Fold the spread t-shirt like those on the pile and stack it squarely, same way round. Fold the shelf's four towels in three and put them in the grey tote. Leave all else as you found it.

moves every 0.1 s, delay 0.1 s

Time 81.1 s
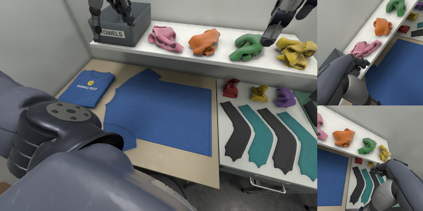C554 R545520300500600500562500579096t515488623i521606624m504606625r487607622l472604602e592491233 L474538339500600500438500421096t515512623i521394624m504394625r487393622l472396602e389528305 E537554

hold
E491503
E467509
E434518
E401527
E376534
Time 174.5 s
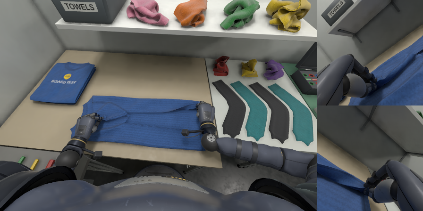C558 R556645337507573567508432573000t514540625i521552626m505551626r487547622l472549610e621601255 L427643320507573568492568427000t514461625i522450626m504450627r488453622l472451610e410610193 E503557

R500501492 L500500495
R499501490 L500500494
R499501491 L499500495
L499501497
R500500498
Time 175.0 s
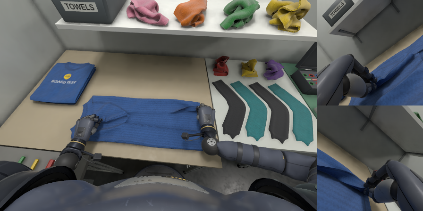C558 R556645333507573567508432573000t514540625i521552626m505551626r487547622l472549610e621601254 L427643318507573568492568427000t514460625i522450626m504450627r488453622l472451610e411608191 E503557

R500500500 L500500499
hold
hold
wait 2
R500499500t506536482i498480491m500489494r500501500 Lt506464481i497520490m501512493r500499500
Rt504522490i499491496m499497497r499507501l499505500 L500499500t504478490i498507497m500503496r499493501l499495500
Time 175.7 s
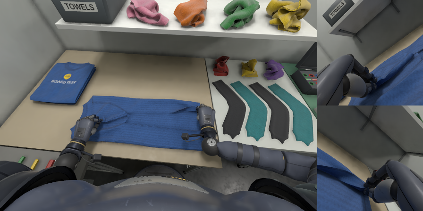C558 R556645333507573567508432573000t514540625i521552626m505551626r487547622l472549610e621601253 L427643318507573568492568427000t514460625i522450626m504450627r488453622l472451610e411608191 E503557

R500498499499500500500t502499498i500506499m498511500r500513501l499514501 L500498500499500500500t502501497i499492500m500491498r500487501l499486501
R500497498497500500500t501486499i499515500m498516499r499520500l499523501 L500497499497500500500t502514500i500483500m501484500r500484500l500477500
R500497497492500501500t501483500i500516500m499516499r500515499l500517500e504492505 L500497497492500501500t502518500i500483499m501486499r500483500l501483500
R500498496488500501500t500484500i500513499r501510499l501508499 L499497496488500501500i500486499m501488500r500490499l501492499
R499499495485500501500t500494500i500505499m500503500l501502499 L499499495485500502500t500506501i500495500m500495500r500494500l501498499
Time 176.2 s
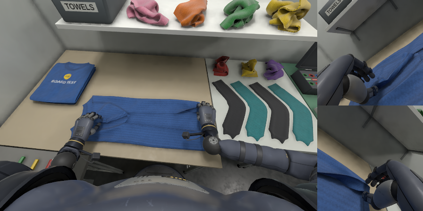C558 R556644332507577563509437577019t515531624i521564626m504565625r487565622l471569611e622599254 L427643317507577563491564423018t515469624i521436626m504436626r487437622l472431610e408606191 E503557

R498500494482500502500t500499500i500500499l501501499 L499501494483500502500t500501500
R499501493481500502500i500499500r500501500 L499501493481500502500i500501500
R500501493482500502500 L499501493481500502500t500499500i500501500
R499500493482500502500 L499501493482500502500
R499499493482500502500 L499499493482500502500
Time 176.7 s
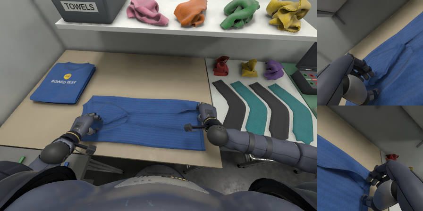C558 R555645327503594533511467594029t515525624i521569625m504568625r488569622l473571609e625594257 L426643312503594533489533406029t515475624i521431625m504431626r487431622l473429609e393600198 E503557

R499496494483500501500e503488513 L499495495483500501500
R500490496486500501500 L499490496486500501500
R500483498489500501500 L500483498489500501500e478486526
R500478500492500501500 L500477500492500501500e480485525
R501476502493500501500 L500476503493500501500
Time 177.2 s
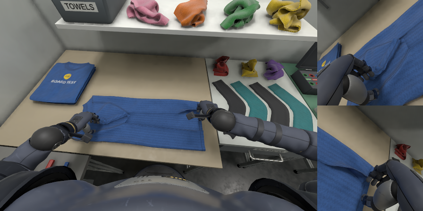C558 R555641324501600509511491599029t515525624i521568625m504568625r488569622l473571609e626588263 L426639309501600509489509401028t515475624i521431625m504431626r487431622l473429609e380593212 E503557

R501478504493500501500 L500479506494500500500
R500486504 L499488505496500500500
hold
L500499500
hold
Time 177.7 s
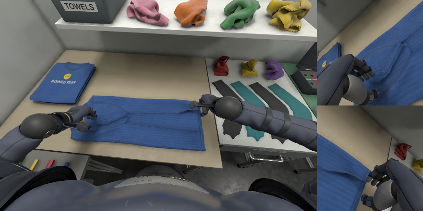C558 R555632325500600500511500599029t515525624i521568625m504568625r488569622l473571609e626584266 L425631310500600500489500401028t515475624i521431625m504431626r487431622l473429609e373588222 E503557

hold
hold
R500503505t500497500i500503500m500503500r500503500l500503500 Lt500503500i500497500m500497500r500497500l500497500
R500507511
R501513516
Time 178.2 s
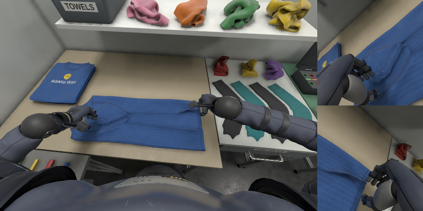C558 R555633327500600500511500599031t515524624i521570625m504570625r488570622l473572609e626585267 L425631310500600500489500401031t515476624i521430625m504430626r487430622l473428609e373588222 E503557

R501519519
R501522515
R501523508
R500519502 L500500500
R500514499 L501500500500501500500
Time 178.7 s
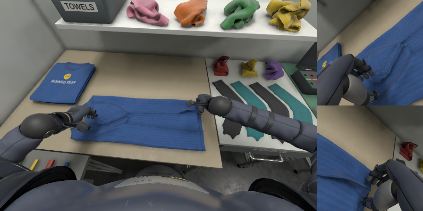C558 R555643333500600500511500599035t515522624i521571625m504571625r488572622l472574609e623589268 L425631310500600500489500401034t515478624i521429625m504428626r487428622l472426609e373588222 E503557

R500507498 L503499502500502500500
R499502496 L506497504500504500500
R499500492 L510496508500507500500
R499500488 L514496513500510500500
R499500486 L518495516500512500500
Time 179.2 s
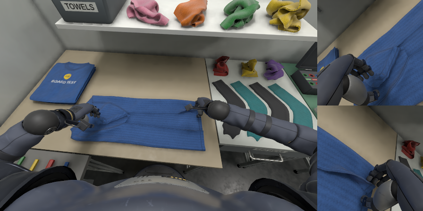C558 R555647331500600500511500599035t515522624i521571625m504571625r488572622l472574609e623590267 L429630313500600500481500402034t515478624i521429625m504428626r487428622l472426609e372587227 E503557

R499500484e504497495 L521495517500514500500
R498501483 L522495517501514500500
R498500484 L523496517501514500500
R499500485 L525497516500514499500
R499500487 L526497515500514499500
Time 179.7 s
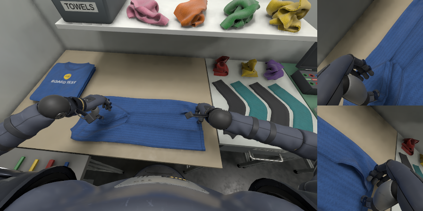C558 R554647322500600500512500599035t515522624i521571625m504571625r488572622l472574609e625590264 L441628322499600500456500410034t515478624i521429625m504428626r487428622l472426609e369583245 E503557

R499501490 L528498514500514500500
R499500494499499500500 L529499513500513500500
R500495495500497500500 L531499513500512500500
R500489494500495500500 L533500512500512500500
R499484491500491500500 L535500511501512499500
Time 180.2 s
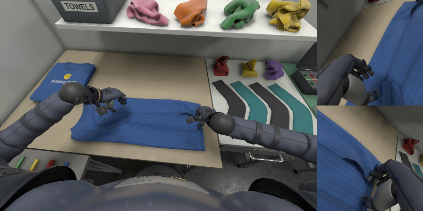C558 R554646318500600500509500600035t515522624i521571625m504571625r488572622l472574609e626589261 L456627329499600500435499424034t515478624i521429625m504428626r487428622l472426609e378597261 E503557

R498482488500487500500 L537500511501511499500
R499488486500484500500 L539500510500511500500
R499496485500482500500 L540501510500511500500
R499500485500481500500 L541501510500512500500
R499500485500481500500 L543501509500512500500
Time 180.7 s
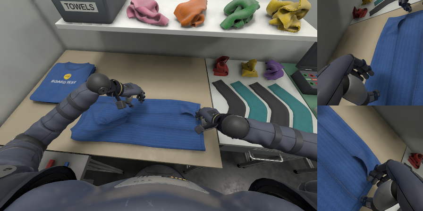C558 R553640312500600500485500599035t515522624i521571625m504571625r488572622l472574609e631582256 L475628334500600500422500438034t515478624i521429625m504428626r487428622l472426609e394606277 E503557

R500499485500482500500 L543502509500511500500
R500499485500482500500 L544502509500511499500
R499499486499481501500 L544502508501511499500
R499500486499481501500 L544502507501512500500
R499500486500482500500 L543502507500512500500
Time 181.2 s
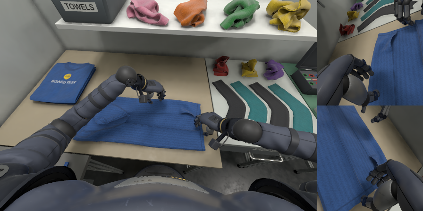C558 R552640303500600500448500585035t515522624i521571625m504571625r488572622l472574609e636573249 L501629339500600500409500458034t515478624i521429625m504428626r487428622l472426609e413609292 E503557

R499500486500482500500 L543502506500511499500
R500499487500481500500 L542503506500511499500
R500500487500481500500 L541503505501511500500
R500500488500482500500 L540504505501511500500
R499500488500482500500 L539505505500511499500
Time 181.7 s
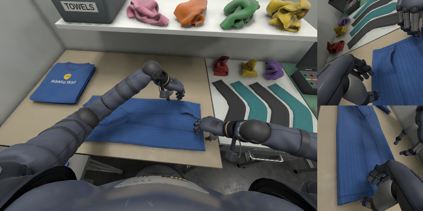C558 R552640296500600500422500563035t515522624i521571625m504571625r488572622l472574609e638567245 L524630342499600500402500479034t515478624i521429625m504428626r487428622l472426609e433607302 E503557

R500501488500481500500 L537508505500511499500
R500502488500481500500 L536512504500511500500
R499505489500481500500 L536517503501510500500
R499508489500481500500 L536520502501510500500e534491504
R500510491499483500500e499501507 L532521502500509499500e529485507
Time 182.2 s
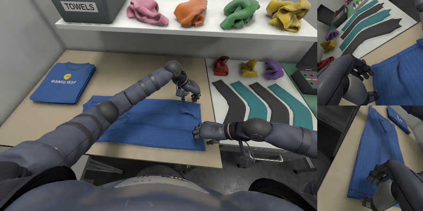C558 R552641290500600500405500532035t515522624i521571625m504571625r488572622l472574609e638565245 L545637344499600500400499499034t515478624i521429625m504428626r487428622l472426609e452603306 E503557

R500509493500485500500 L527519502500508499500e524482508
R500507494500489500500 L521514502500506499500e520484506
R500505495500493500500 L515509501501504500500e515487504
R501502498500496500500 L508504500e508493502
R500501499 Le502498501
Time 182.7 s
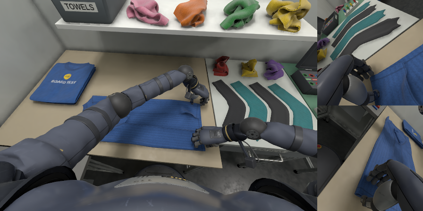C558 R552645286500600500401500511035t515522624i521571625m504571625r488572622l472574609e638566247 L557645344500600500401500511034t515478624i521429625m504428626r487428622l472426609e466595309 E503557

hold
hold
R500502499500500503500 L499502495500500503500
R500506500500500506500 L499505491500500506500e501496502
R501508500501501505500 L500507492e501495503
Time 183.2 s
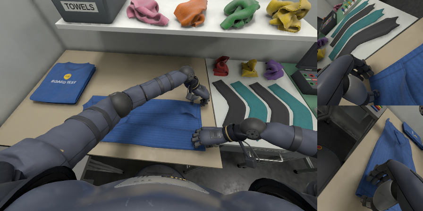C558 R552646286497600500401497511035t515522624i521571625m504571625r488572622l472574609e638566247 L557646343497600500401497511034t515478624i521429625m504428626r487428622l472426609e466594309 E503557

R500508500 L500508496e499497502
R499506500500500500500 L499507499e499498502
R499504500 L498505500e499498502
Ri500500501
R501502500 L499504500500500501500
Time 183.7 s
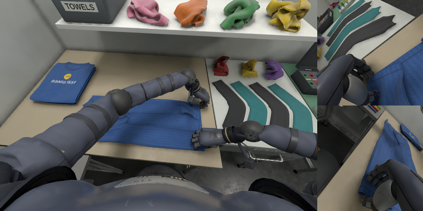C558 R552649286494600501401494511034t515522624i521571625m504571625r488572622l472574609e638568247 L557648342495600501401495511034t515478624i521429625m504430625r487428622l472426609e466592311 E503557

hold
Lm501498501
Rt500500501
Rt500504501i500495500m500496501r500496500l500495500 L498504500t500495500i500504500m500502501r500505500l500504500
R499502501t500504500i500494499m500496500r500495500 Lt500494500i500505500m500503501r500506500l500505500
R498502501t500506500i500494500m500495500r500495500l500495500 L497504500i500505500r500506500l500505500e498497502
R497502501t500507500i500494500m500494500r500495500l500495500 L496504500t500495500i500505500m500503501r500506500l500505500e496495504
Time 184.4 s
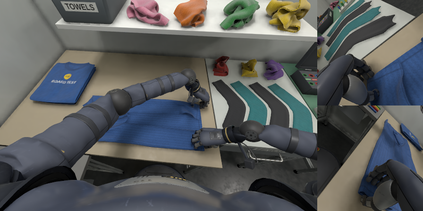C558 R552649286494600501401494511032t515522625i521569626m504570626r488570622l472572609e638568247 L557648342495600501401495511031t515476625i521430625m504431624r487430622l472428609e466592311 E503557

R497502501r500495500l500495500 L495504501t500495500i500505500m500503501r500506500l500505500e496496504
R497502501t500506500i500494500m500495500r500495500l500495500 L496504501t500495500i500505500m500503501r500506500l500505500e497497503
R497502501t500507500i500494500m500495500r500495500l500495500 L496504501t500495500i500506500m500503501r500506500l500505500e497497502
R497502501t500507499i500494500m500495500r500495500l500495500 Lt500495500i500506500m500503501r500506500l500505500e497496502
R497502501t500507499i500494499m500495500r500495500l500495500 L497503501t500494500i500506500m500503501r500506500l500505500
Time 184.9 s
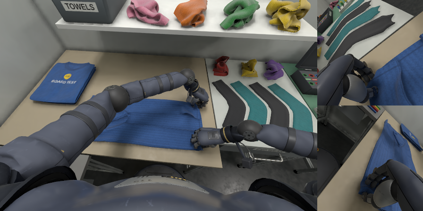C558 R549649287494600501401494511015t515531625i521560626m504561625r488562622l472563609e637569249 L556648342495600501401495511016t515469625i521438626m504438624r487441622l472436609e464589313 E503557

R497502501t500507499i500494499m500495500r500495500l500495500 L496504501t500494499i500507499m500503501r500506499l500505500e497496503
R497502501i500494500m500495500r500495500l500495500 L496504501t500493499i500507499m500503500r500506499l500505500e496496503
R497502501t500506500m500495500r500495500l500495500 L496504501t500493499i500508499m500504500r500506500l500505500e497496503
R497502501t500501499i500494499m500495500r500495500l501495500 L496504501t500498499r500505500l500505500e497497502
Ri500494498m500495500r500495500l501495500 Li500505499m500504500l501505500e498498501
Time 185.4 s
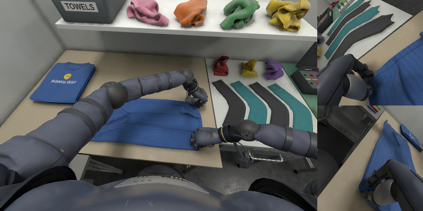C558 R548648287494600501401494511005t514534626i521553626m504554625r488554622l472555609e637570250 L555648342495600501401494511007t514465625i522444626m504442625r487450621l472444609e463586315 E503557

R499503501m500494500r500495500l500495500 Li499502498m500504500l501505500
Rt501506499i500497500m500499500r500496500 Li499501499m500504501
Rt502520494i499493497m501498498l500498500 Lm500504500
R501503500t504533488i498486494m501495496 Lm500499500r500499500l500499500
Rt505541481i498481491m501491495 Lt502483495i500509497m500502498l500499500
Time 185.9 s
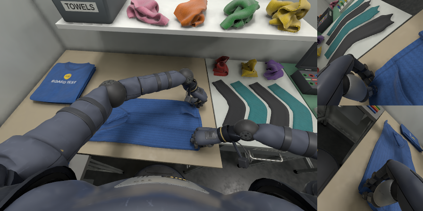C558 R547648287494600501401494511004t515532625i521550626m504551625r488548622l472549609e637570251 L554648342495600501401495511007t514468625i521445626m504447625r487453621l473450609e462585315 E503557

Ri499480490 Lt504471489i499516494m500506497
Lt505463482i498520490m500509496
hold
Ri499479490m501489495 Lt505464483l500501500
R501501500 L499502500i496519491r501501500
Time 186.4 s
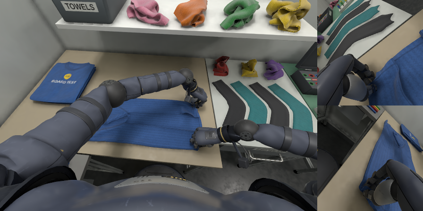C558 R547648287494600501401494511001t514536625i520552626m504551625r488547622l472549609e637570250 L554648342495600501401494511003t514465624i523447626m503446625r487451622l473449609e462585315 E503557

R501498500 L499499499
R500494500 L500495499t505464482i496520491m502510496r501502500l500501500
R500489500 L500490500
R500485499m498489494 L500485500i498522490r500502499
R500482499 L500481500i499523490m500511495
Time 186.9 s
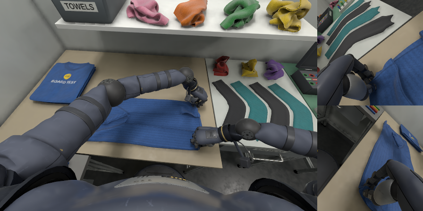C558 R547646287494600500401494511000t515536625i521551626m507552626r488547622l472549609e637569249 L554646342494600501401494511002t514462624i520445626m505446626r488451622l472451609e461584315 E503557

R499480500 L500479500
R500479500 L500478500
R500483500 L500483500
R500492500
Lm501512494
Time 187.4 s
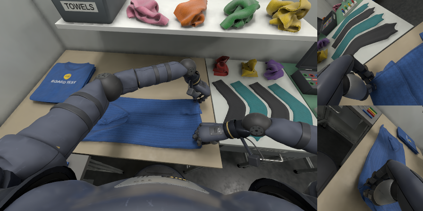C558 R547636287494600501401494511000t514536625i521552626m503551626r488547622l472549609e638565247 L554636342494600501401494511002t514462624i521445626m504446626r488453621l472451609e460580318 E503557

L500500500
hold
hold
hold
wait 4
Re499507496
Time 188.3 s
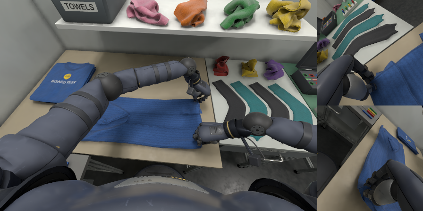C558 R547635287494600500401494511000t514536625i521552626m503551626r488547622l472549609e638565247 L554635342494600501401494511002t514462624i521445626m506446626r488453621l472451609e460580318 E503557

Re499511493
Re499511493
Re499509494
Re499510493
Re498511493
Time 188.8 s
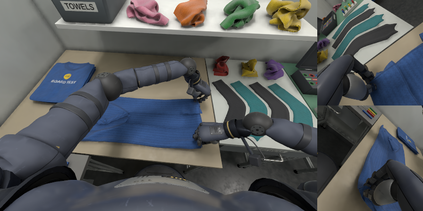C558 R547635287494600500401494511000t514536625i521552626m503551626r488547622l472549609e638569244 L554635342494600501401494511002t514462624i521445626m506446626r488453621l472451609e460580318 E503557

Re498512493
Re497513493
Re497514492
Re496515491
Re495517490
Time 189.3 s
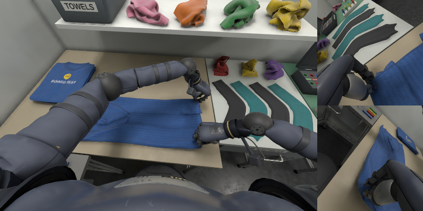C558 R547635287494600500401494511000t514536625i521552626m503551626r488547622l472549609e636576240 L554635342494600501401494511002t514462624i521445626m506446626r488453621l472451609e460580318 E503557

Re493519490
Re492521489
Re490524488
Re487527487
Re484529486
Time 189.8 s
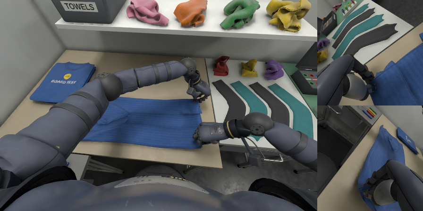C558 R547635287494600500401494511000t514536625i521552626m503551626r488547622l472549609e633586234 L554635342494600501401494511002t514462624i521445626m506446626r488453621l472451609e460580318 E503557

Re481531486
Re478533486
Re474534487
Re471533488
Re468532490
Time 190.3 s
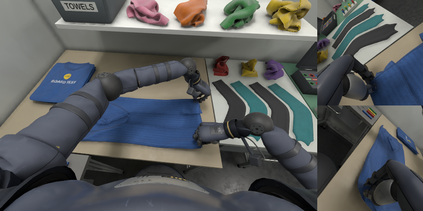C558 R547635287494600500401494511000t514536625i521552626m503551626r488547622l472549609e622603226 L554635342494600501401494511002t514462624i521445626m506446626r488453621l472451609e460580318 E503557

R501498500500500500500e475524492 L501498500
R503494500500500502500e489509494 L502494500500500498500
R506488500501500505500e500498493 L504488500500500497500e498493503
R508483499501500509500 L507482499499500495500e497487505
R511478499501500511500 L509476499499500494500e497486505
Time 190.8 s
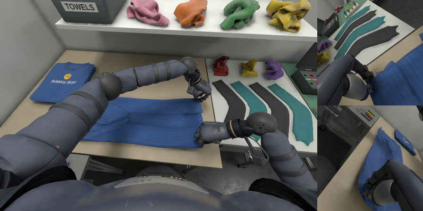C558 R548634287491600501401491511000t514536625i521552626m503551626r488547622l472549609e612613221 L554634342496600501401496511002t514462624i521445626m506446626r488453621l472451609e459579318 E503557

R513475499501500513500 L509472499499500493500e496488504
R513473499501500514500 L510471499499500492500e497488504
R513472499501500514500 L510471500499500492500
R513472499501500514500 L510470500499500492500
R513472499502500515500 L509470500499500492500e498489503
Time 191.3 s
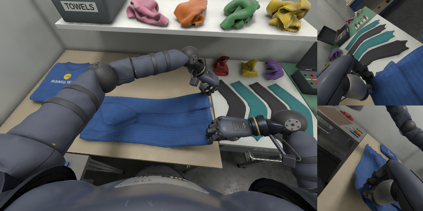C558 R554619286466594504406466511000t514537625i521552626m503551626r488547622l472549609e613610215 L560618341510600499401510512002t514462624i521445627m506446626r488453621l472451609e458572320 E503557

R513472499501499515500 L509470499499500492500
R513471499501499514500 L509470499499500492500
R512471500501500514500 L509471500499500493500
R512472500501500514500 L509471501499500493500
R512472500501500514500 L509470500499500493500
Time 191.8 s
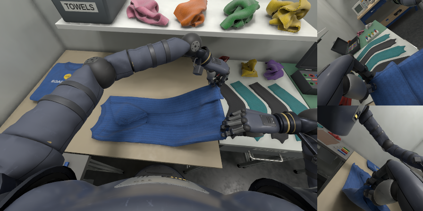C558 R560603286442581506419442509000t514537625i521552626m502551626r488547622l472549609e611612214 L566602341524597497404524511001t514462624i521445627m506446626r488453621l472451609e457568321 E503557

R511471500501500514500 L509469500500500493500e502488502
R510472500501500514500e492510510 L508471500500500493500t505466483e500483503
R509474500501500512500 L507474500499500494500e499483502
R507479500501500510500 L505480501499500495500e499488501
R505486501501500507500 L504485500500500496500t505466483i498524489
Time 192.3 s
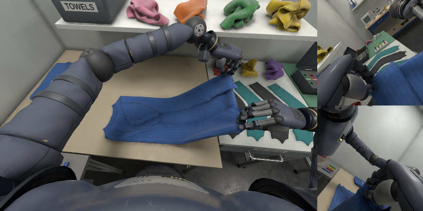C558 R565587286424564509436423507000t514537624i521552626m502551626r488547622l472549609e608615218 L571586341535593496407536511001t515461624i521445627m506445626r488453621l472451609e458561322 E503557

R500492501500500505500 L499492500
R493496501500500503500 L493496501500500499500
R483499501500500503500 L483499502
R474501502500500504500 L474500503499500498500
R468501503501500505500 L467500503
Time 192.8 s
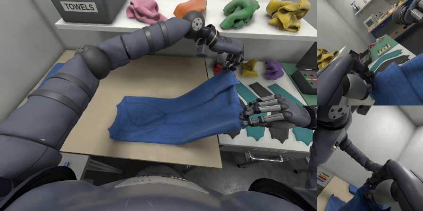C558 R564582287418557509443418506000t514537624i521553626m502552626r488547622l472549609e606617219 L570582341539592496409539511001t515461624i523445627m506445626r488453621l472451609e454560323 E503557

R463500503501500505500 L462501503500500498500e464506500
R463500503501500506500 L462500503500500498500e463505498
R466500503501500506500 L465500503e467506496
R473500502500500504500 L472500503499500499500e475506496
R481501501500500503500 L480501502e483504497
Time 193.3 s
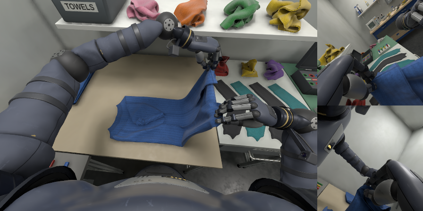C558 R546582288413549509452413505000t514537624i521553626m502552626r488547622l472549609e597623221 L552582343542590496410543510001t515461624i523445627m506445626r488453621l472451609e436564322 E503557

R490501501 L489500501500500499500
R496500501
hold
hold
hold
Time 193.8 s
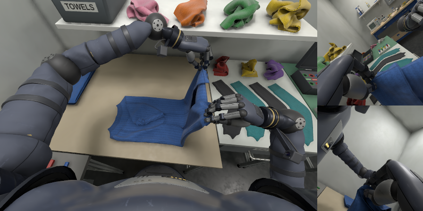C558 R539583289411546509455411505000t514538624i521553626m502552626r488547622l472549609e594625221 L544582344544590495411544510001t515461624i523445627m506445626r488453621l472451609e431565321 E503557

hold
hold
hold
hold
hold
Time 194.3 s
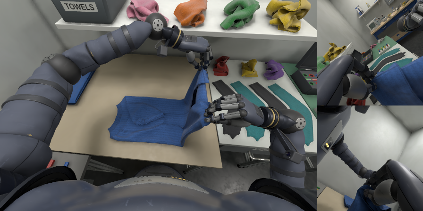C558 R539583289411546509455411505000t514538624i521553626m502552626r488547622l472549609e594625221 L544582344544590495411544510001t515461624i523445627m506445626r488453621l472451609e431565321 E503557

hold
R494501500 L496501500
R488504501500500499500 L491503501
R479507502 L484505502
R470510504500501498500 L478507503
